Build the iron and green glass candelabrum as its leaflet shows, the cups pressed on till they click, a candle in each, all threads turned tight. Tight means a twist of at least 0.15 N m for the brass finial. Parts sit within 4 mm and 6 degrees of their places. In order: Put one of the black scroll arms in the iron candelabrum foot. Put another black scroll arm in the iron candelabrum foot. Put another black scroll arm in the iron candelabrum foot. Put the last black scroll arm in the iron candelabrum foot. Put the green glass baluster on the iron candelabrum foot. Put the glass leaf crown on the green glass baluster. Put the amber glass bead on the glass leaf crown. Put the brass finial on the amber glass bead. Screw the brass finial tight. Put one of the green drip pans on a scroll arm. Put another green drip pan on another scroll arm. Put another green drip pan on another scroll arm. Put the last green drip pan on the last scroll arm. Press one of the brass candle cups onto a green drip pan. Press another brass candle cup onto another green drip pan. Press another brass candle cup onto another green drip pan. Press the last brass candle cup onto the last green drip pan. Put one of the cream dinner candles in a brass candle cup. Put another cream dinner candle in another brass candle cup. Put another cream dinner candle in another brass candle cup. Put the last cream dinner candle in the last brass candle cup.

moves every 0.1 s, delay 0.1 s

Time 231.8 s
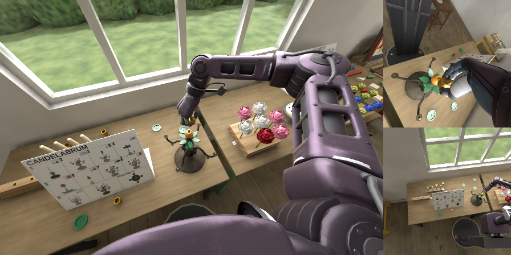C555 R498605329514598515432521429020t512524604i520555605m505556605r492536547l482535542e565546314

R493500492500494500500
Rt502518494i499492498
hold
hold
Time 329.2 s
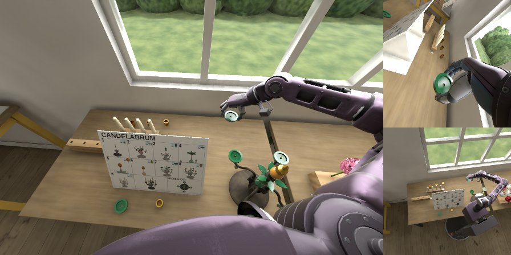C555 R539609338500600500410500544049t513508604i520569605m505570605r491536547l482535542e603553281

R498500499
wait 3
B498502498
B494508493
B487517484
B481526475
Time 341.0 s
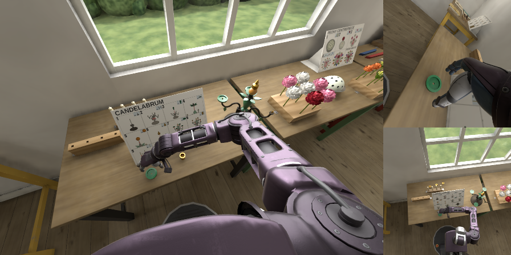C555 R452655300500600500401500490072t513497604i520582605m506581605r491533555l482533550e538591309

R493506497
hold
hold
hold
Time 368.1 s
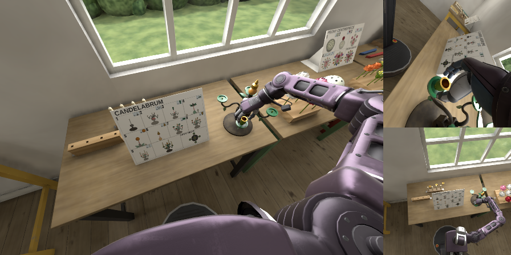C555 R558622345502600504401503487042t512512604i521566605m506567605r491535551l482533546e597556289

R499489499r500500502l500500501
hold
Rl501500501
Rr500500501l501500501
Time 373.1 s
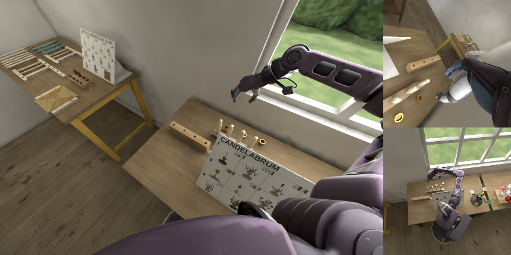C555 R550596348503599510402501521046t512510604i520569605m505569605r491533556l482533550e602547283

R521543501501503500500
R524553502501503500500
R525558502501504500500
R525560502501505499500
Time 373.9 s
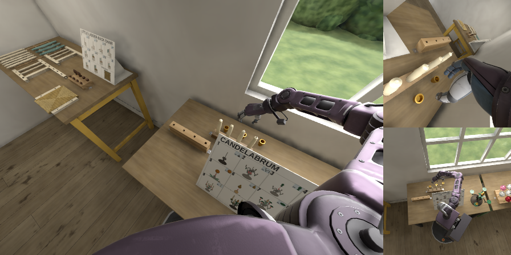C555 R567635350504599510405500530046t513510604i520569605m505569605r491533556l482533550e601559284

R510537500501502500500
R505527499
R502518499500501499500
R500509499
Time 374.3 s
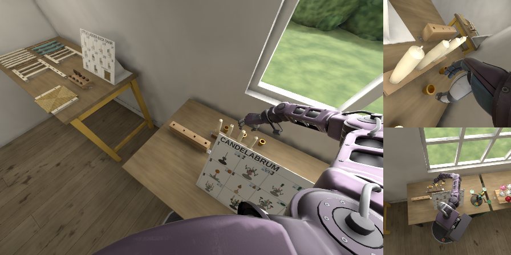C555 R571650350503599511406500533046t513510604i520569605m505569605r491533556l482533550e597567287

R499503499
hold
hold
hold
hold
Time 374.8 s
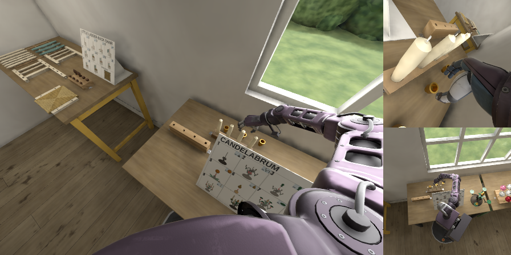C555 R571652350504599511406500533046t513510604i520569605m505569605r491533556l482533550e597569287

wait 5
R499507500
R500516500e494517500
R500526500e490526500
R500530499e488530500
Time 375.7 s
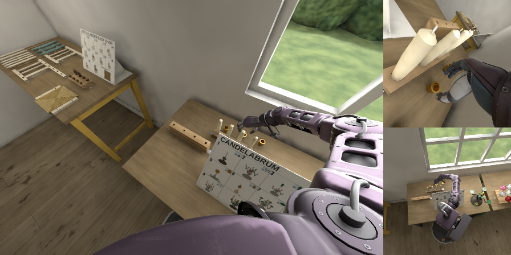C555 R572656350504599511406500533046t513510604i520569605m505569605r491533556l482533550e596571288

R500526499e488525501
R499518499e491518500
R499509499e495510500
Re498504500
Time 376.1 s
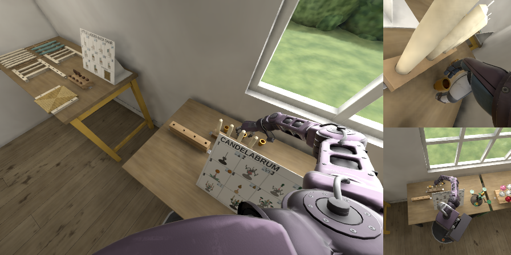C555 R572665350504599511406500533046t513510604i520569605m505569605r491533556l482533550e591580288

hold
hold
Rt500507500i500494500m500495500
Rt500513500i500488500m500489500
Ri500488500m500489500
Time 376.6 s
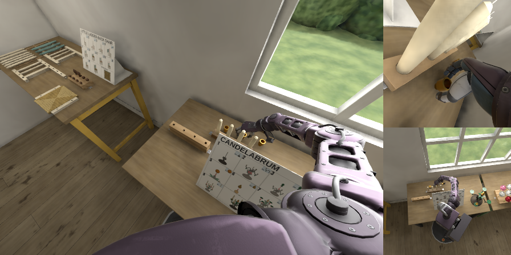C555 R572666350504599511406500533040t513513604i520566605m505566605r491533556l482533550e591581288

Rt500511500i500488500m500489500
Rt500500499i499501500m500501500
Rt501504498i499501499m500500499r500501498l500500499
Rt501510497i499500499m500499498r500500497l501500498
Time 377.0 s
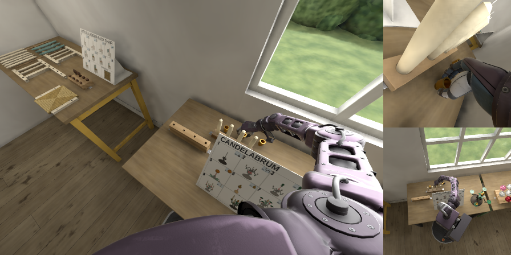C555 R572666350504599511406500533024t512520605i521556606m505558606r491533556l482533550e591581288

Rt501509498i499497499m500497499
Rt500509498i499494499m500494498r500500498l501500498
Rr500500498l500500498
Rr500500498
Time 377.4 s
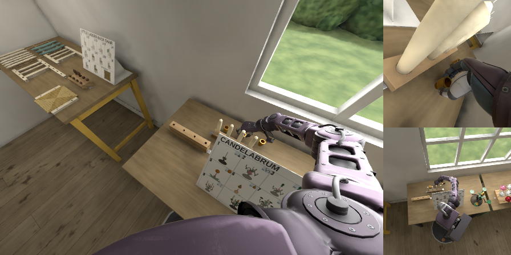C555 R572666350504599511406500533023t513523604i519558605m505559605r492534552l482533547e591581288

Ri500495499r500500498l500500498
Rr500500498
hold
R499494500r500501498l500501498
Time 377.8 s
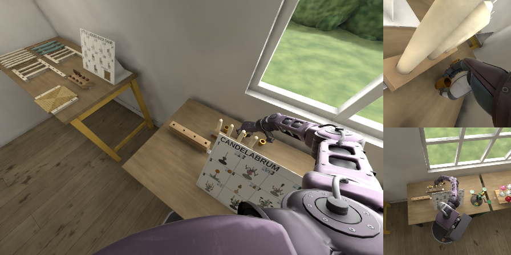C555 R572666350504599511406500533023t513522604i520557605m505559604r492533550l482533545e591581288

R499485500
R499471501500502500500
R498456502500503500500
R496443505500505500500r500501499l500501499
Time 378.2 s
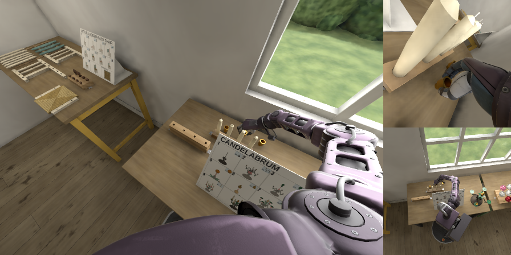C555 R572659350505599511406501535023t513522604i520557605m505559604r492534548l482534543e593578287

R494435507500507500500
R493433509500509500500e515465491
R492431512500509501500e511468492
R492434513500509501500r500501499e507475495
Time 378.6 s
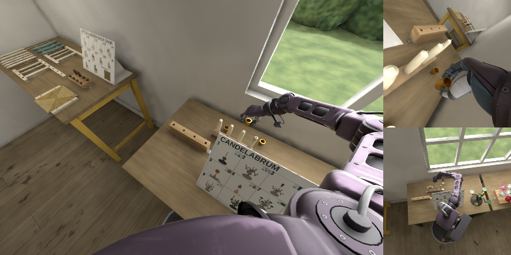C555 R570635354506599511410501543023t513522604i520557605m505559604r492535548l482535543e601564283

R492440513500508500500e504481497
R493447512500507500500e502484499
R494456510500505500500
R494466508500503500500
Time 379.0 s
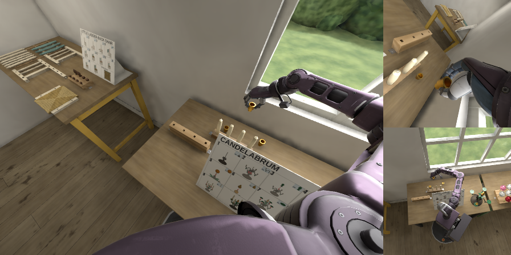C555 R568615358507599510414500551023t513522604i520557605m505559604r492536547l482535543e603556282

R495476506500502500500
R496485504
hold
hold
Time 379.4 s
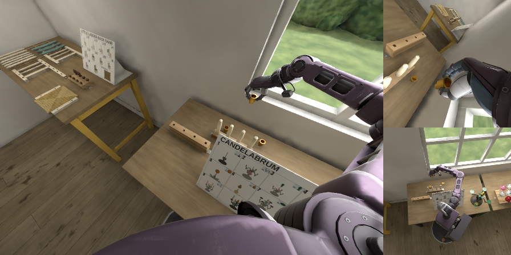C555 R566604361507599510416500554023t513522604i520557605m505559604r492536547l482535543e602553283

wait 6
B500500498
B499500491
B498501481
R499499498 B496501470
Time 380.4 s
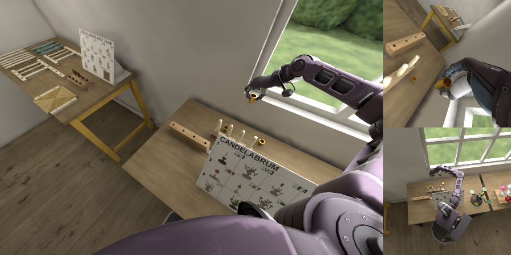C555 R566604361507599510416500554023t513522604i520557605m505559604r492536547l482535543e602553283

B495502460
B494502452
B493502444
B492502437
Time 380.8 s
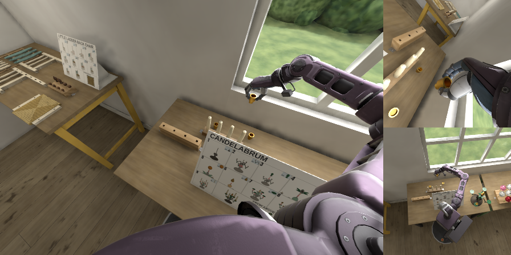C555 R566604361507599510416500554023t513522604i520557605m505559604r492536547l482535543e602553283

B492503429
B491503424
B490503421
B490503417
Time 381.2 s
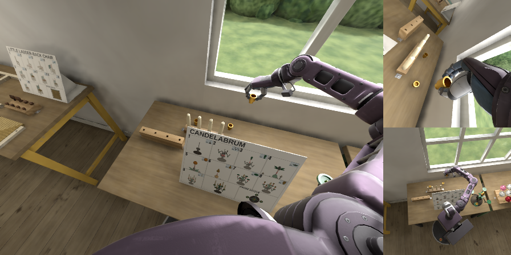C555 R566604361507599510416500554023t513522604i520557605m505559604r492536547l482535543e602553283

B490504417
B490504417
B490504419
B491503420
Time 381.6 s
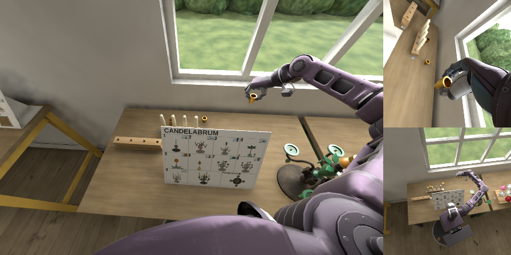C555 R566604361507599510416500554023t513522604i520557605m505559604r492536547l482535543e603553279

B491503426
B492503431
Rt499508499 B492502438
B493502443
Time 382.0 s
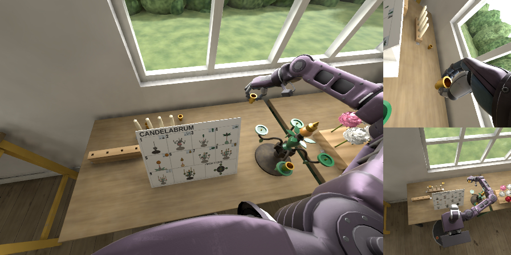C555 R566604361507599510416500554023t513522604i520557605m505559604r492536547l482535543e602553283

Rt500509498i499494499m500494499 B494502453
Rt501511498 B496502461
B497501471
B498500481
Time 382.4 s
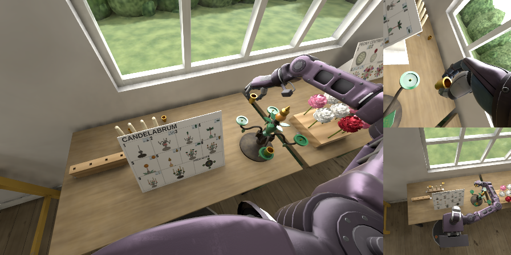C555 R566604361507599510416500554023t511522604i520556605m505558605r492536547l482535543e602553283

hold
hold
hold
hold
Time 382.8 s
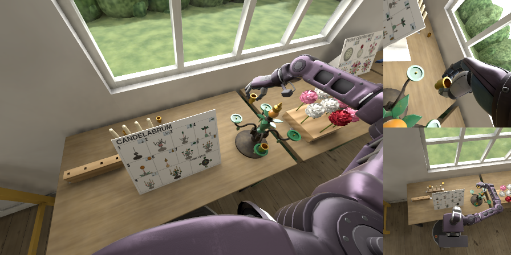C555 R566604361507599510416500554023t511522605i520556605m505558605r492536547l482535543e602553283

hold
hold
R507498501
R516498504500501500500t502511497m499493498
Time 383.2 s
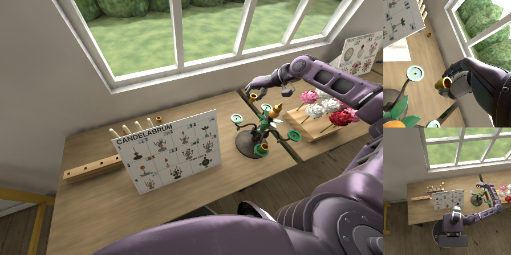C555 R566604361507599510416500554023t511522605i520556605m505558605r492536547l482535543e602553283

R530503509500502500500
R541509512500503500500
R547515514500504499500
R546518514500504499500
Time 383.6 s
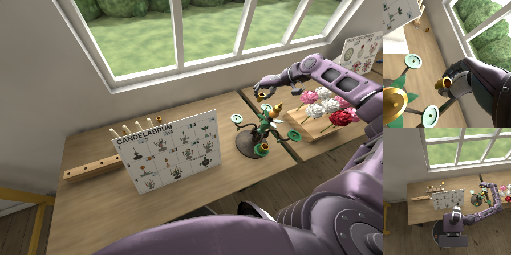C555 R577606364507599510417500556022t512522605i520556605m505558605r492536547l482535543e601554284

R539518511500504499500
R530516509
R520514505
R512511503500501500500
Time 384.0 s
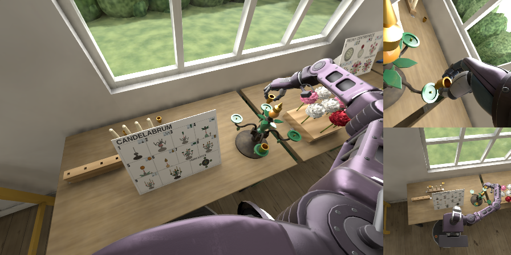C555 R593613369507599509420500560022t513522605i520556605m504558605r492536547l482535543e597558289

R505506501
hold
R499499498501500499500
hold
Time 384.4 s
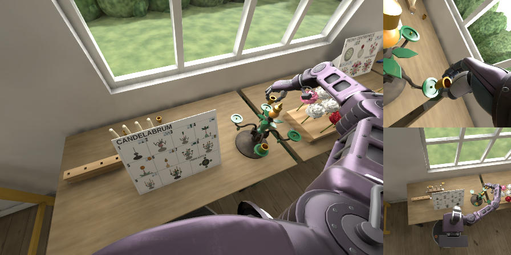C555 R596616370507599509420500561022t513522605i520556605m504558605r492536547l482535543e595560291

hold
hold
hold
R499500500
R499502500499500500500
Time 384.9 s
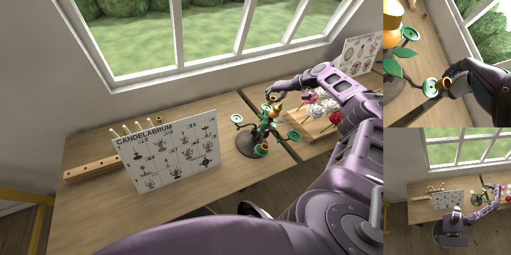C555 R596616370508599510420500560022t513522605i520556605m504558605r492536547l482535543e596560291

R499504500499500501500
R499504499498500502500
R499505499498500502500
R498505500498500502500
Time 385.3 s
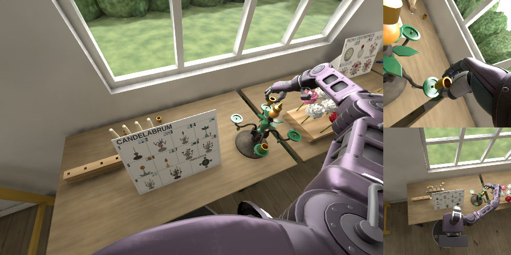C555 R596618370506600508420500560022t513522605i520556605m504558605r492536547l482535543e594561292

R499505500498500501500
R498504499t500511497m501495498
R499504498
R499505498
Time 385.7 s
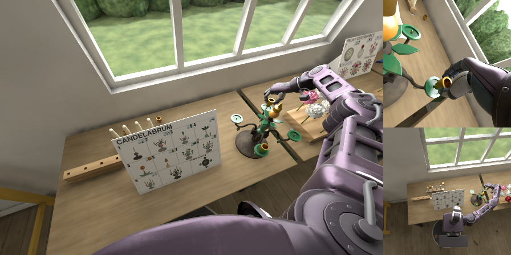C555 R596620370504600505420500561023t512522604i520556605m505558605r492536547l482535543e591563295

R499505499
R498505499
R499505498
R499505498
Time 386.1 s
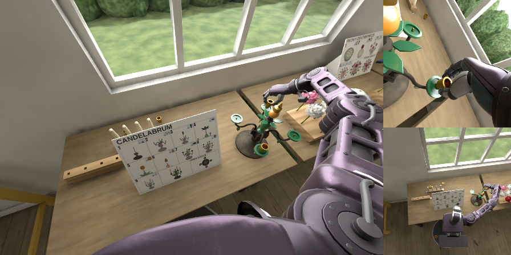C555 R596623370504600505420500561023t512522604i520556605m506558605r492536547l482535543e590564296

R499504498
R498504499
R499504499
R499499499
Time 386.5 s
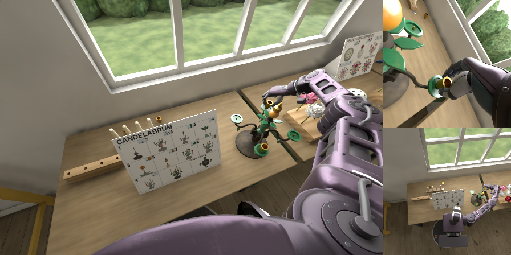C555 R596624370504600506420500561023t512522604i520556605m506558605r492536547l482535543e590565296

hold
hold
hold
hold
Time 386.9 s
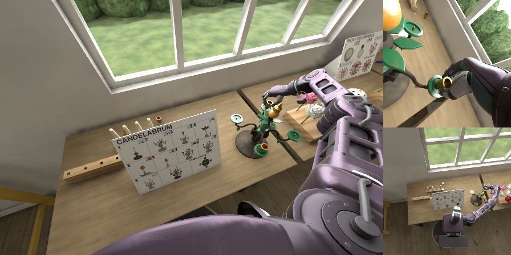C555 R596624370504600506420500561023t512522604i520556605m506558605r492536547l482535543e590565296

hold
R499501499
R499503498t503520494i499491498m499490497r500500501l500500501
R499505498t504532487i498485495m499485494
R499506498t505534484i498483494m499483493
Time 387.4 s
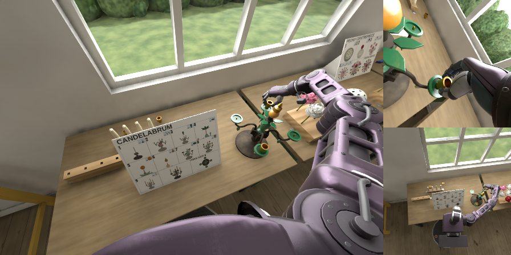C555 R596624370504600506420500561022t512522604i520555605m505557605r492536547l481535543e590565297

R499507499t505534484m500482493r499500500
R498508499i497483494
R498509499499500500500r500500499l501500499
R499509498
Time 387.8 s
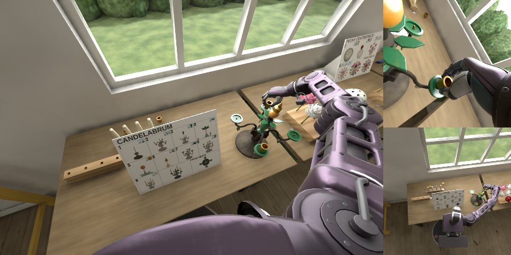C555 R596625371504600506421500561020t511524604i521555605m506558605r491536548l481535543e589566298

hold
R499509499
hold
hold
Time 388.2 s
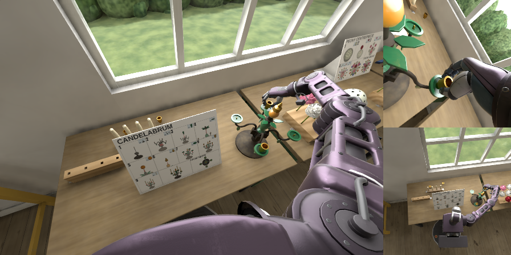C555 R596625371504600506421499561020t511524604i521555605m506558605r492536547l482535542e589567298

hold
R499502499t503518494i498491497m499491497
R499497499t500499500i500499500m500499500
R499496500t500498500i500502500m500502500
Rt500497500i500504500m501504500
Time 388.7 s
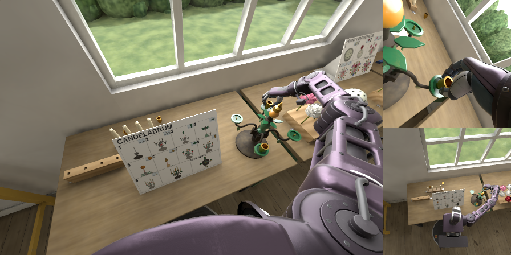C555 R596625370504600505421500561022t511522604i521555605m506558605r492536547l482535542e589566297

Rt500491500i500510500m500510500r500500501l500499501
R498497498t501490500i499510500r500497503l500498504
R498490498t501494500i499506500m499503500r500498505l500499503
R499482498r500499503l501498503
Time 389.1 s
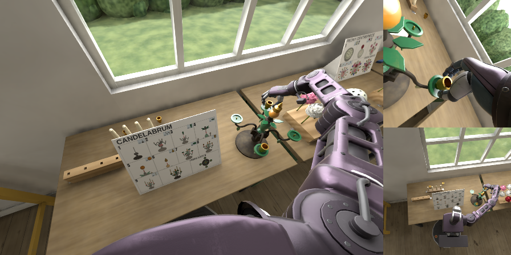C555 R596624370504600505421500561039t511514604i521564605m506567605r492535548l482534544e589565297

R499479499t501501500r500500502l500499504
R499482498r500500502
R498489499
R499495499r500500502
